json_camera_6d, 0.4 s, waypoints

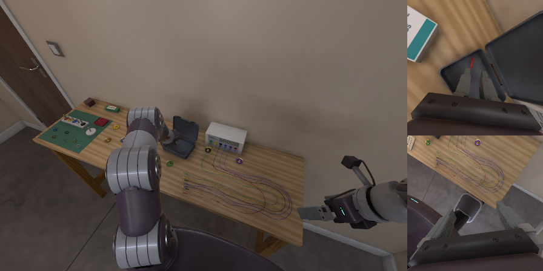R 306 192 483, -24 40 88, 93 -18 33, 94. L -164 28 995, 7 17 98, 89 -45 1, 24. Base. Head 21 48. Camera 807, 0 -67 -74
{"right": {"position": [0.306, 0.192, 0.483], "rotation": [-0.289, -0.898, 0.331, 0.926, -0.176, 0.333], "gripper": 0.094}, "left": {"position": [-0.164, 0.028, 0.995], "rotation": [-0.445, -0.877, 0.182, 0.893, -0.450, 0.013], "gripper": 0.024}, "base": [0.000, 0.000, 0.000], "head": [0.367, 0.837]}

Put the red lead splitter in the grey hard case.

{"right": {"position": [0.306, 0.192, 0.482], "rotation": [-0.289, -0.899, 0.329, 0.926, -0.176, 0.333], "gripper": 0.094}, "left": {"position": [-0.141, 0.025, 0.933], "rotation": [-0.234, -0.946, 0.223, 0.963, -0.258, -0.082], "gripper": 0.024}, "base": [0.000, 0.000, 0.000], "head": [0.366, 0.837]}
